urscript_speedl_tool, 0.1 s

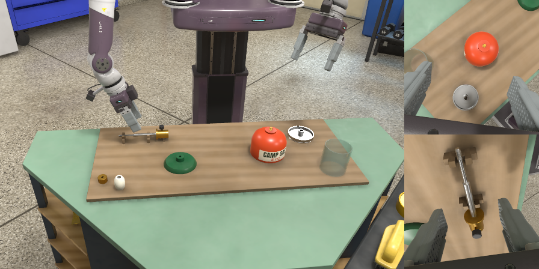R -194 627 997, 38 93 5, -13 0 99, 64. L 320 401 981, -33 88 -34, -72 0 69, 94. Base. Camera 711, 1 56 83, 100 -3 0

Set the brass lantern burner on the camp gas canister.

speedl(in_tool([0.000, 0.000, 0.000, 0.00, 0.00, 0.00]), a=5) # right
rq_move(81) # right
speedl(in_tool([0.140, 0.037, 0.037, 0.00, 0.00, 0.00]), a=5) # left
rq_move(0) # left
set_base([0.000, 0.000, 0.00])
